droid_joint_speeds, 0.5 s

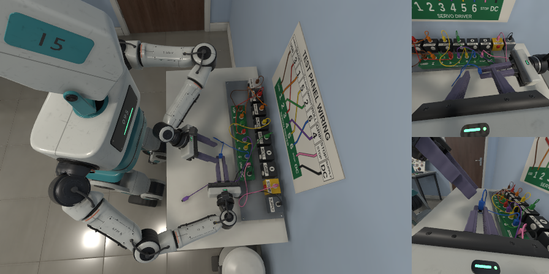R joints 47 28 -58 64 -49 73 -91, 474 0 115, -22 95 -23, 98 21 -7, 15. L joints 93 9 -105 123 -136 99 133, 443 10 173, 71 4 -70, 22 -96 17, 65. Torso joints 334. Base. Camera 446 -267 1069, -5 35 -93, 99 16 1

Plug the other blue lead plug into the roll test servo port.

[-0.01, -0.09, 0.06, -0.19, 0.06, 0.12, -0.23, 1.00, 0.00, 0.00, 0.00, 0.00, 0.00, 0.00, 0.00, 0.50, 0.000, 0.000, 0.000, 0.000]
